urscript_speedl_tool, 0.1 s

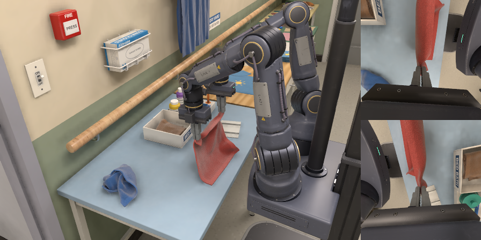R 146 635 1169, 7 100 -4, -84 7 53, 3. L 32 645 984, 6 100 -4, 84 -7 -53, 3. Base. Camera 830, -2 50 86, 100 4 0

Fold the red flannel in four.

speedl(in_tool([-0.004, 0.098, 0.057, 0.11, 0.01, 0.00]), a=5) # right
rq_move(255) # right
speedl(in_tool([-0.004, -0.093, 0.057, -0.12, 0.00, 0.04]), a=5) # left
rq_move(255) # left
set_base([0.000, 0.000, 0.00])
